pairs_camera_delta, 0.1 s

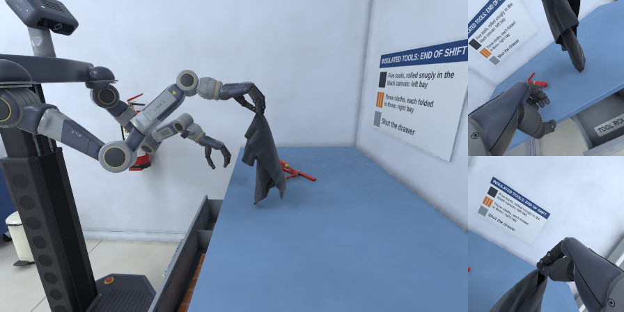R 80 -148 802, 64 71 30, 77 -58 -27, 0, tips 14 43 125, 27 48 125, 4 53 127, -13 47 122, -27 49 109. L -64 40 1068, 21 95 22, -97 17 16, 36, tips 15 -22 124, 21 -72 125, 4 -73 125, -12 -73 122, -27 -75 109. Base. Camera 1282, -4 -95 -30

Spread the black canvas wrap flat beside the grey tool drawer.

R: position x=-4 y=+25 z=-9 rotation rx=+0.2 ry=-0.8 rz=+2.5 thumb thumb_x=+4 thumb_y=+28 thumb_z=-12 index index_x=-7 index_y=-12 index_z=-6 middle middle_x=+1 middle_y=-10 middle_z=-5 ring ring_x=+0 ring_y=+1 ring_z=+0 little little_x=+0 little_y=+0 little_z=+0 | L: position x=+0 y=+0 z=+0 grip=-1 thumb thumb_x=+0 thumb_y=+0 thumb_z=+0 index index_x=+0 index_y=+0 index_z=+0 middle middle_x=+0 middle_y=+0 middle_z=+0 ring ring_x=+0 ring_y=+0 ring_z=+0 little little_x=+0 little_y=+0 little_z=+0 | base forward=+0 left=+0 turn_left=+0.0
